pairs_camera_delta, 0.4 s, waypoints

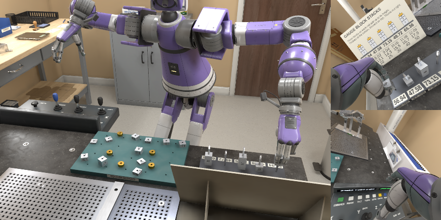R -403 -228 1294, 1 88 48, -73 34 -59, 96, tips 15 -12 123, 21 106 124, 4 106 125, -13 107 122. L 367 149 971, 1 87 49, 20 -48 85, 19, tips 15 -29 124, 24 -64 125, 6 -64 125, -10 -43 55. Camera 695, -1 -87 -48

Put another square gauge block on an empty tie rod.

R: position x=+0 y=+0 z=+0 | L: position x=+0 y=+24 z=+13 rotation rx=+0.0 ry=-0.1 rz=+0.0 grip=-15 thumb thumb_x=+2 thumb_y=-14 thumb_z=-4 index index_x=-1 index_y=+7 index_z=-2 middle middle_x=+0 middle_y=+5 middle_z=-2 ring ring_x=+0 ring_y=+0 ring_z=+0
